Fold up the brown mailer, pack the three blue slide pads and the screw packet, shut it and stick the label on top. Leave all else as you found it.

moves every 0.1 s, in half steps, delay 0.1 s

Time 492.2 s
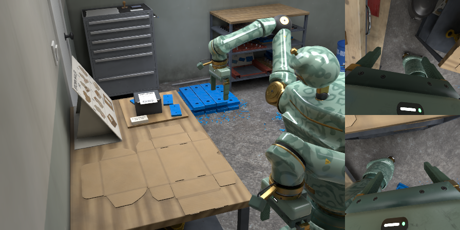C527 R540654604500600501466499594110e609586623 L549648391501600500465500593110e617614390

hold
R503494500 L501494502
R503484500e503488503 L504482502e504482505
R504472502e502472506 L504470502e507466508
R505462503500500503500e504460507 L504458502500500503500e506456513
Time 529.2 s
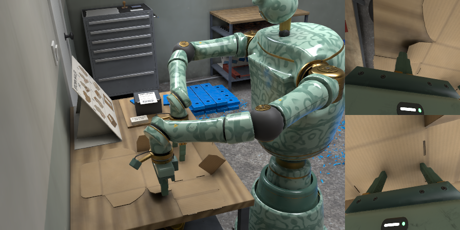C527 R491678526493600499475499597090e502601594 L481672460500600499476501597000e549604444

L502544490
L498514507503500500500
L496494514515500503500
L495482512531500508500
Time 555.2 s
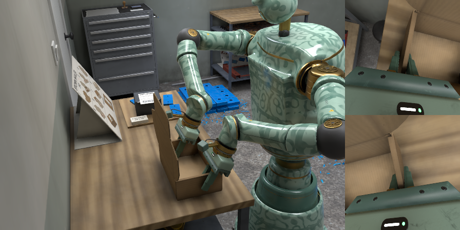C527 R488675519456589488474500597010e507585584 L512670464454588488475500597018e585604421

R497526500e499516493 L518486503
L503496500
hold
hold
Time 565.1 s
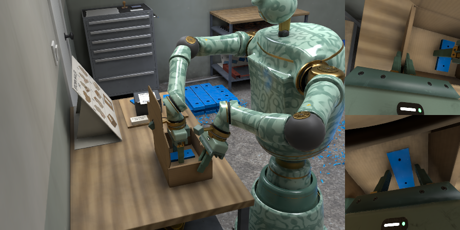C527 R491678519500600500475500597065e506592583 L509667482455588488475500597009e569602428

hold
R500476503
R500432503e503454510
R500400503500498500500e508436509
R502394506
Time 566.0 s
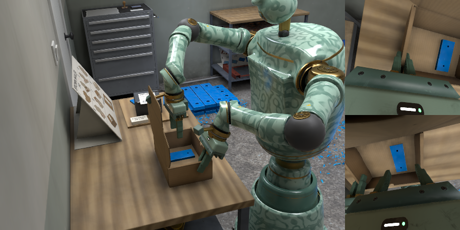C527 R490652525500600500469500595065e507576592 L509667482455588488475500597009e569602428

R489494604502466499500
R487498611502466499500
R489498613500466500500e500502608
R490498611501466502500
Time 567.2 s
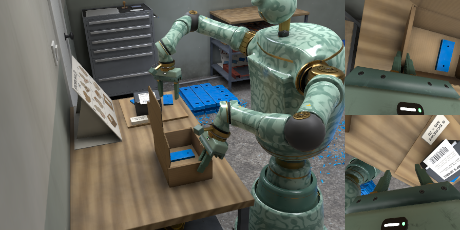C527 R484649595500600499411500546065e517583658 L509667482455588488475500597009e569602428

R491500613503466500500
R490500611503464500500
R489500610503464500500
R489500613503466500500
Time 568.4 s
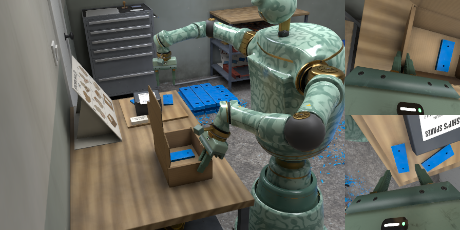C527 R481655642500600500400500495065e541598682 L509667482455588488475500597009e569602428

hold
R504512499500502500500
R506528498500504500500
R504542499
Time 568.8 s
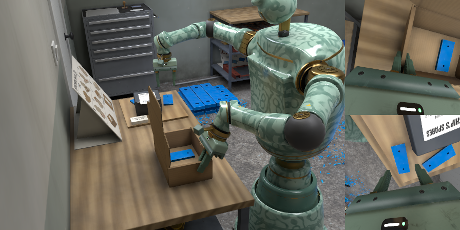C527 R481657642500600500400500496065e541598682 L509667482455588488475500597009e569602428

R502550499e497502500
R500552500e496502498
R500548500498500501500e495506497
R500548500
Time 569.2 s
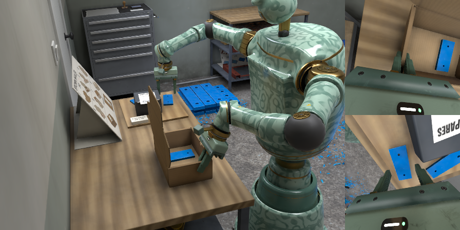C527 R481668642500600500400500497065e540599682 L509667482455588488475500597009e569602428

R500544500
R502528499
R502512499
hold
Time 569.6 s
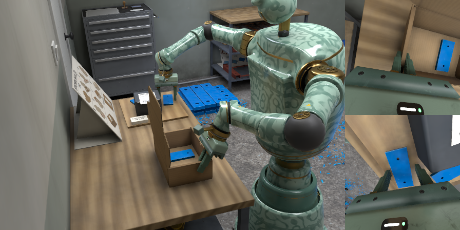C527 R481676642500600500400500497065e539601681 L509667482455588488475500597009e569602428

hold
hold
R500498500500502500460
R500498500500500500460
R500500500500500500460
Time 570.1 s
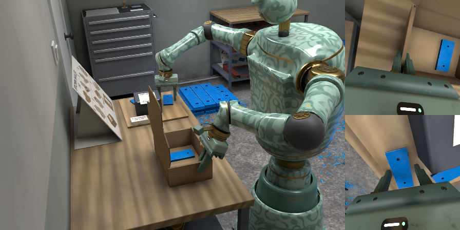C527 R481676642500600500400500498048e539601681 L509667482455588488475500597009e569602428

R500500500500500500490
R501476502500500500490
R501432502500500500490
R502404499
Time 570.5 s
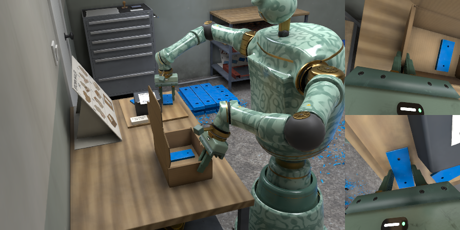C527 R481674642500600500400500497047e539601681 L509667482455588488475500597009e569602428

R503398495
R504414480502506499500
R503436458502514499500
R505460432500520500500
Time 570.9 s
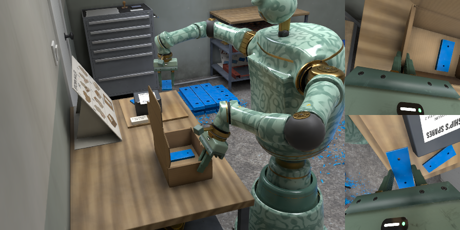C527 R482654640500600500400500499047e541597682 L509667482455588488475500597009e569602428

R508482411500528500500e456468467 Le502500499
R509496400499532498500e448464458
R508498396499532498500
R510498394499532498500
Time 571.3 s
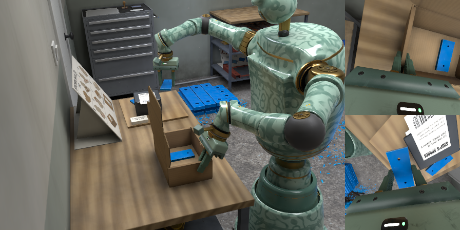C527 R482649622500600500402500519047e531591675 L509667482455588488475500597009e569602428

R510500394497532500500
R511500396498532501500
R509500397500532500500
R508498396499532498500
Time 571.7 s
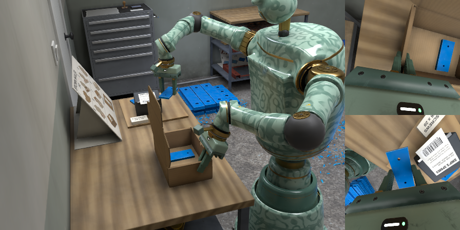C527 R484649596500600501411499546047e516583657 L509667482455588488475500597009e569602428

R508498396497532500500
R510500394497532500500e466472411
R511500393497532500500
R510498394498532501500
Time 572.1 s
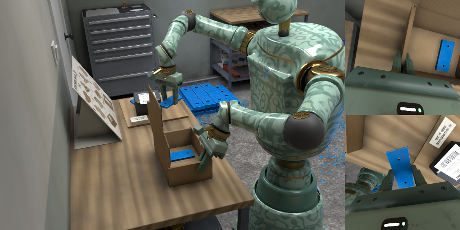C527 R485649576500600501423500564047e509578642 L509667482455588488475500597009e569602428

R510500394498534501500
R510500394497534500500
R510500394497532500500
R510500394498532501500
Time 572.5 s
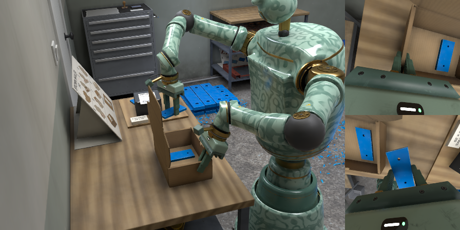C527 R487649550500600500444500583047e505574614 L509667482455588488475500597009e569602428

R510500394500532500500
R509506400497532500500
R508514408497530500500
R506532427498522501500
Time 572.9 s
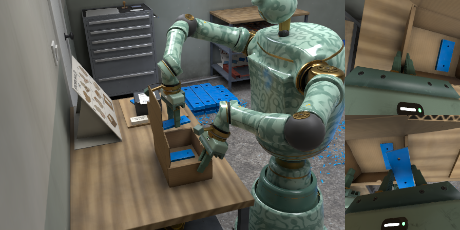C527 R489650531500600501463499593047e506575597 L509667482455588488475500597009e569602428

R504558452498514501500
R500580476498508501500
R498594491e494554481
R499584498e495546485
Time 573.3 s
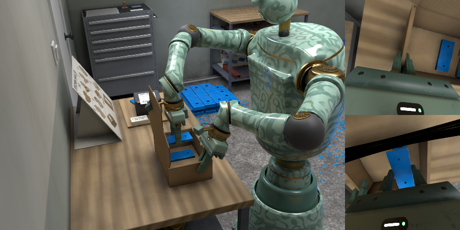C527 R489662519500600501474499597047e507583585 L509667482455588488475500597009e569602428

R500556500
R500526500
hold
hold
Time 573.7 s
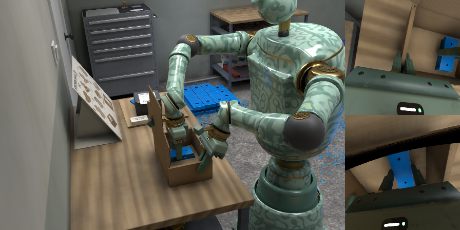C527 R489675519500600500474499597047e507591583 L509667482455588488475500597009e569602428

hold
R500500500
R500500500500500500518
hold
R501500502
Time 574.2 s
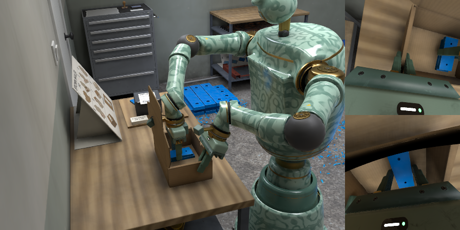C527 R489675519500600500474500597065e507591583 L509667482455588488475500597009e569602428

hold
R500474500
R500430500
R501402504
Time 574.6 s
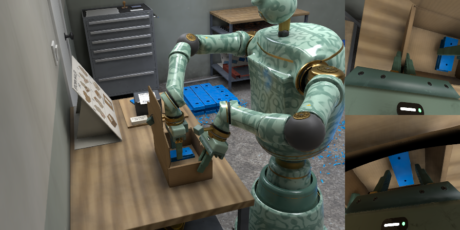C527 R489668519500600500475500597065e507587584 L509667482455588488475500597009e569602428

R502400511
R498420531500498500500
R497446558500496500500e495456559
R494470582502494499500e493464575
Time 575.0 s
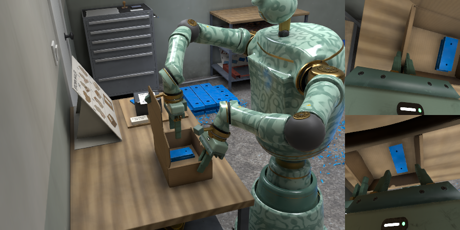C527 R489652524499600500474500596065e508577589 L509667482455588488475500597009e569602428

R492486599502494499500e492474592
R490496608502494499500e491488600
R490500611502494499500e498492605
R489498610502492499500
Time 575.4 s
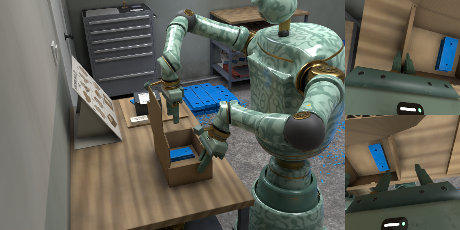C527 R487649546499600500469500595065e506572609 L509667482455588488475500597009e569602428

R485498608502492499500
R477500609502494499500
R472500606500494500500
R467500602500492500500
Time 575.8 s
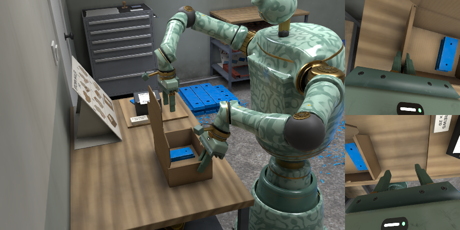C527 R483649569500600499464501593065e508572631 L509667482455588488475500597009e569602428

R458500602503492500500
R454500600503494500500
R453500598502494499500
R453500598500494500500
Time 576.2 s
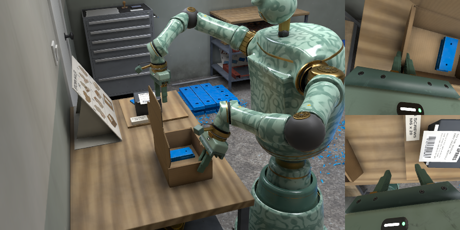C527 R475649591500600499459501591065e513577649 L509667482455588488475500597009e569602428

R451500600501494502500e521518543
R451500600501494502500e521514537
R451500600501492502500
R451500597503492500500
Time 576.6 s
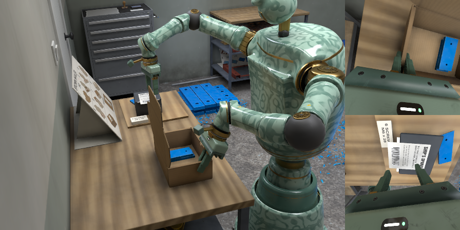C527 R464649613500600499455501589065e518581659 L509667482455588488475500597009e569602428

R451500597503494500500
R451500597501494502500
R451500597501494502500
R458510586501494502500
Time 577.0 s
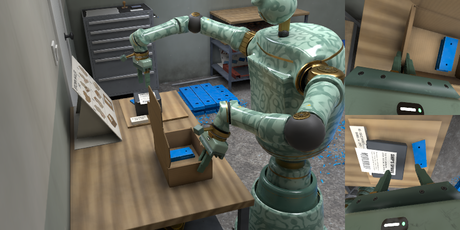C527 R454649634500600500450500587065e520586663 L509667482455588488475500597009e569602428

R468528564
R480532541501498502500
R490520519
R495508507
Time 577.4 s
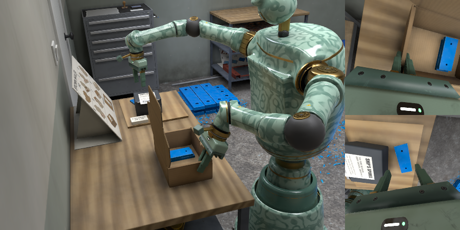C527 R448654647500600500448500585065e518591663 L509667482455588488475500597009e569602428

hold
hold
hold
R500514503
R500530506500498500500e497504497
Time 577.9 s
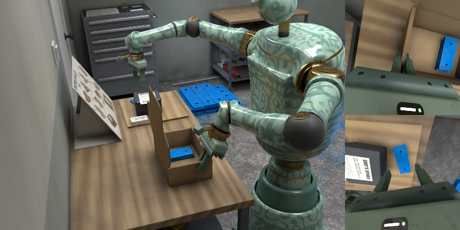C527 R448655647500600500448500585065e518591663 L509667482455588488475500597009e569602428

R501542504e495510497
R501548502
R500552500
R500552500
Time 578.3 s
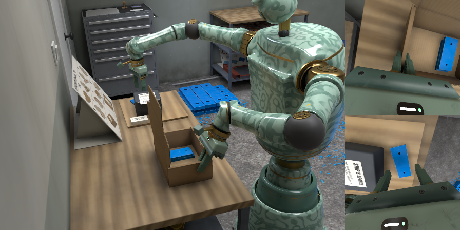C527 R448664648500600500447500585065e517594662 L509667482455588488475500597009e569602428

R500548500
R502544499
R502526499
R500510500
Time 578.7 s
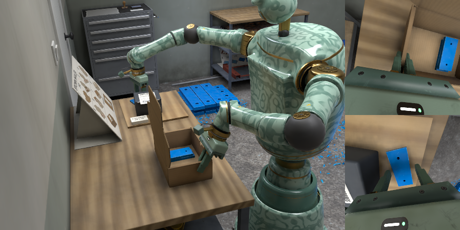C527 R448676648500600500447500585065e516599661 L509667482455588488475500597009e569602428

R500502500
hold
hold
R500500500500500500460
R500500500500500500460
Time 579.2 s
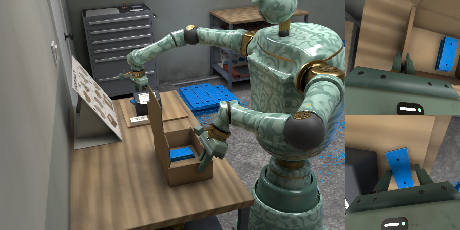C527 R448676648500600501447499585065e516600661 L509667482455588488475500597009e569602428

R500500500497500500460
R503500500497500500490
R503476500500500500490
R501434502500500500490
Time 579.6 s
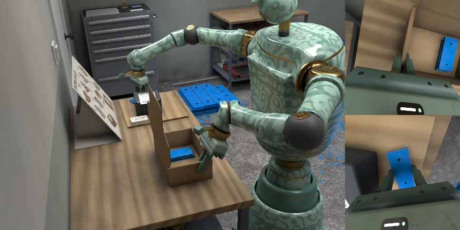C527 R448676648500600500447500585047e516600661 L509667482455588488475500597009e569602428

R502404499500500500500
R505396496e510452505
R511410482502502499500
R520436462
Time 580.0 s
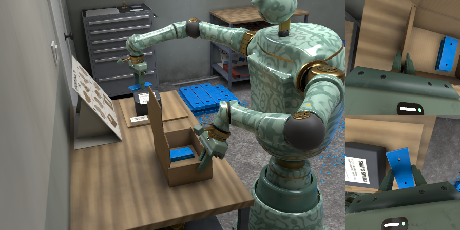C527 R448656648499600500447500585047e518592663 L509667482455588488475500597009e569602428

R530460440502504499500
R542482420499506498500
R547496410499506498500
R548498406499506498500
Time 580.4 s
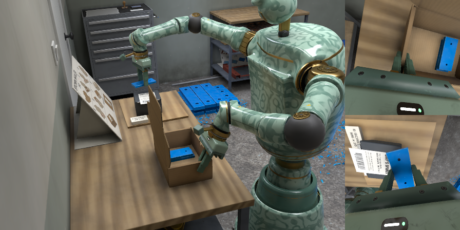C527 R455649633499600500450500587047e520587664 L509667482455588488475500597009e569602428

R549498403499506498500e492476481
R549500403499506498500
R550500405500506500500
R548500406500506500500
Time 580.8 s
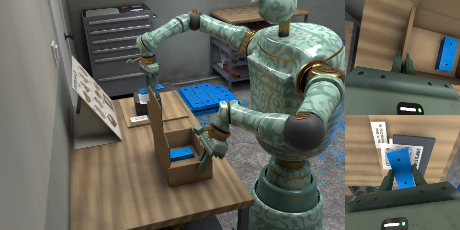C527 R466649609499600500455499589047e518581659 L509667482455588488475500597009e569602428

R547498404499506498500
R549498403499508498500
R550500405499508498500
R547500407499506498500
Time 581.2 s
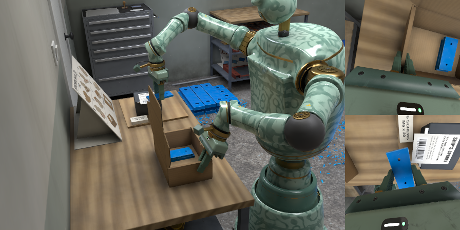C527 R476649588499600500460500592047e513577648 L509667482455588488475500597009e569602428

R543500405499506498500
R540500402500506500500
R536500401500506500500
R529500402499506498500e485484412
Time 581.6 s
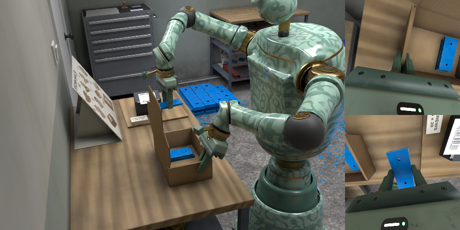C527 R484649567500600501465499594047e508573631 L509667482455588488475500597009e569602428

R523500401497506500500
R518498398498506501500
R514500396500506500500
R511500396500506500500
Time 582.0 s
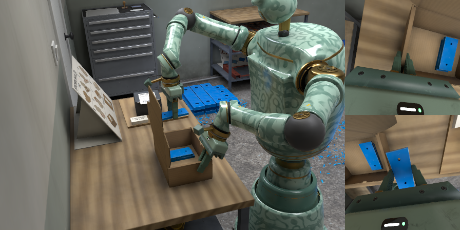C527 R488649547500600501469499595047e506571616 L509667482455588488475500597009e569602428

R511502399497506500500
R510506404497506500500
R508524417498506501500
R505546441
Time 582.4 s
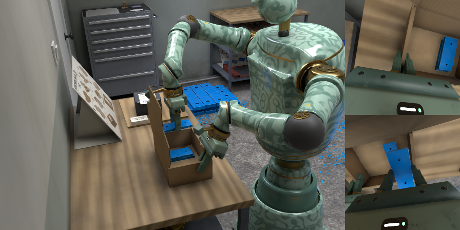C527 R490652524501600501474499597047e508576590 L509667482455588488475500597009e569602428

R501570465
R500588487
R499582498e495542488
R497556503
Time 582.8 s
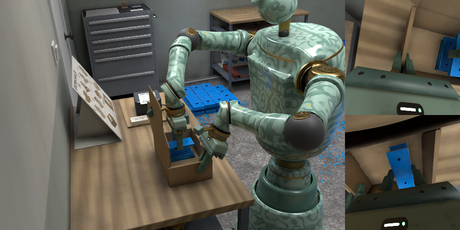C527 R491667519501600501474500597047e507585584 L509667482455588488475500597009e569602428

R497526503
R498508501
hold
hold
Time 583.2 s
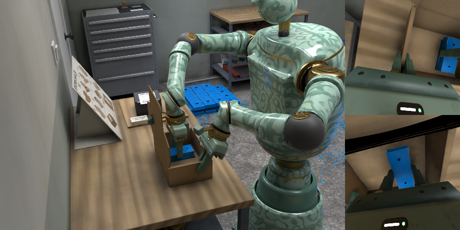C527 R490673519500600500474500597047e507589583 L509667482455588488475500597009e569602428

R501500502
R501500502499502498540
R501500502499502498540
R500500500500500500533
hold
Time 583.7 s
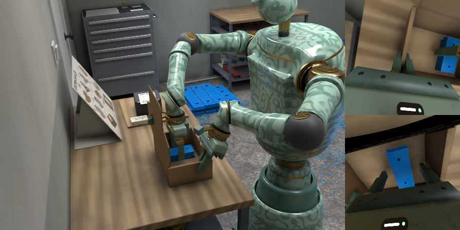C527 R490673519500600500474500597092e507589584 L509667482455588488475500597009e569602428

R501492502
R501452502
R501410502
R501400510500496500500
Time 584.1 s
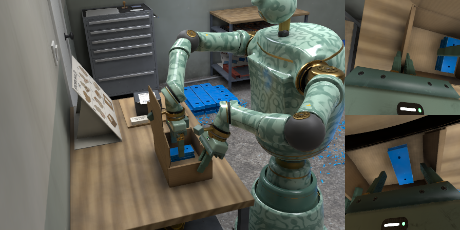C527 R490666519500600500474500597092e507586584 L509667482455588488475500597009e569602428

R498418520500490500500
R497444539502480499500
R494470558502470499500
R492488570500464500500
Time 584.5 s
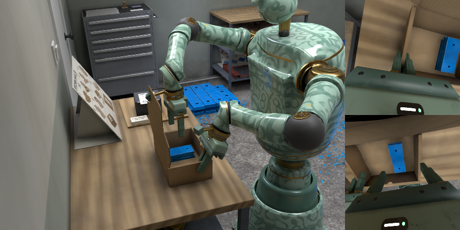C527 R490650526500600500464500593092e507576591 L509667482455588488475500597009e569602428

R491496576500464500500e489492573
R493498577500462500500e491496576
R494498576500462500500
R493498577503462500500
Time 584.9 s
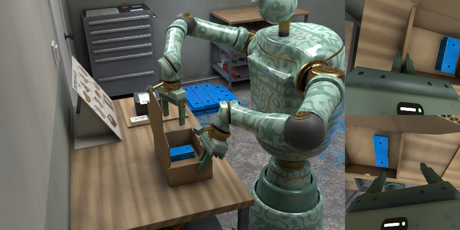C527 R488649542500600499439501579092e505575608 L509667482455588488475500597009e569602428

R491498576503462500500
R490498574500462500500
R485498571500462500500
R475500566501462502500
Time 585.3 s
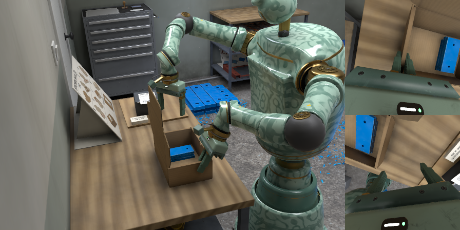C527 R486649558500600499419500558092e504577625 L509667482455588488475500597009e569602428

R469500559502464499500
R458500552502462499500
R447500546501462502500
R440498541501462502500
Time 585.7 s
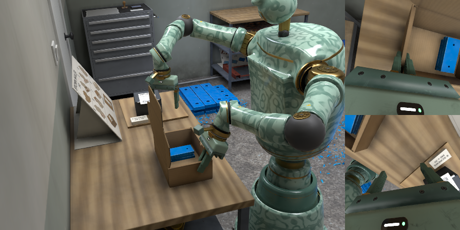C527 R478649571500600500405500532092e506582636 L509667482455588488475500597009e569602428

R438498538500464500500
R433500536498462501500
R433500536500462503500
R433500536501462502500
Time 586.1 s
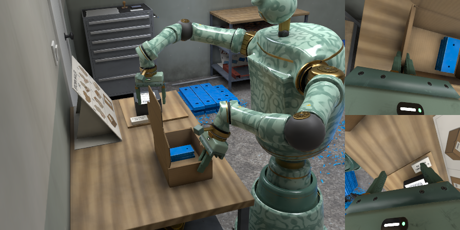C527 R464649580501600499400501503092e505588639 L509667482455588488475500597009e569602428

R436502533501464502500
R447518527500470503500
R465534517500480503500
R479528510500490503500
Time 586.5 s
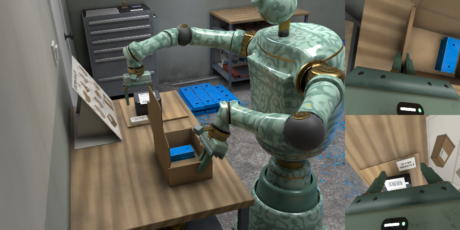C527 R451653587501600500403501477092e504595637 L509667482455588488475500597009e569602428

R493512504500496503500
R498502501
R500500500500500500500
hold
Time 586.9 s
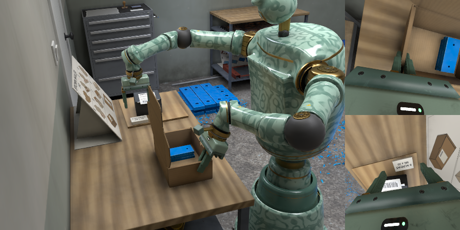C527 R450655588500600500403500475092e503596636 L509667482455588488475500597009e569602428

hold
R498512504
R495528507
R497542505
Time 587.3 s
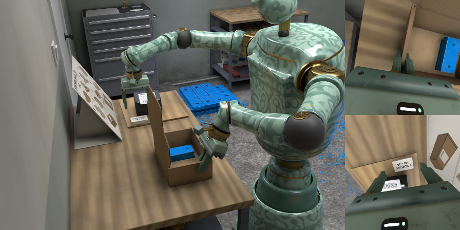C527 R450657588500600500403500475092e503597636 L509667482455588488475500597009e569602428

R501550502
R500550500e500520497
R500550500e499520496
R502548499e499522496
